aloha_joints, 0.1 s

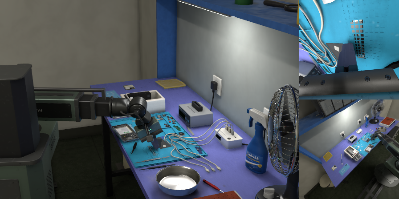R joints 98 39 39 9 -70 66, 1 -539 22, 9 -36 -93, -23 90 -37, 0. Torso joints 482. Camera -1409 -453 762, 93 -4 -36, -5 -100 -1
[1.708, 0.039, 0.039, 0.149, -1.218, 1.159, 0.00, 0.482]

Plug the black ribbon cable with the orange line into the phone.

[1.708, 0.039, 0.039, 0.149, -1.218, 1.159, 0.00, 0.478]
